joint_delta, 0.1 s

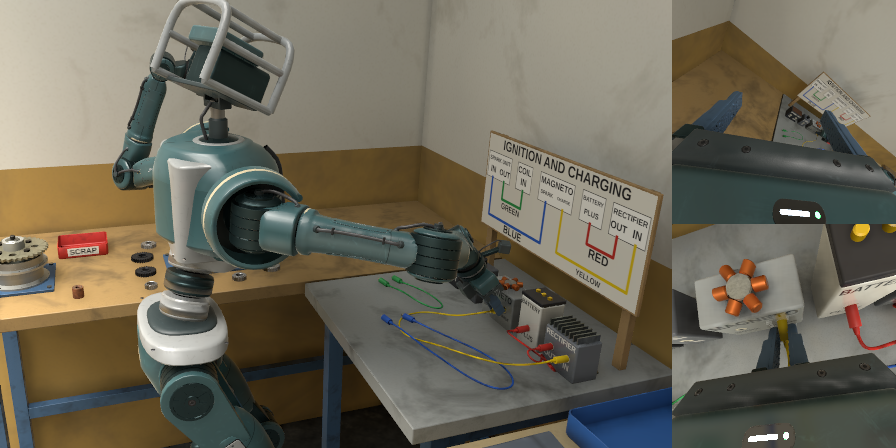R joints 85 36 -103 91 -129 57 71, 608 -167 55, 59 0 -81, 0 -100 0, 13. L joints 124 130 -38 132 123 -87 -143, 169 416 463, 96 -5 -29, 7 -91 41, 110. Torso joints 407. Base. Camera -213 -1315 732, 33 88 -34, 94 -34 3

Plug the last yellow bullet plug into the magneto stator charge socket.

R498502500502482495510487 L499499498501499501500500 B500500500
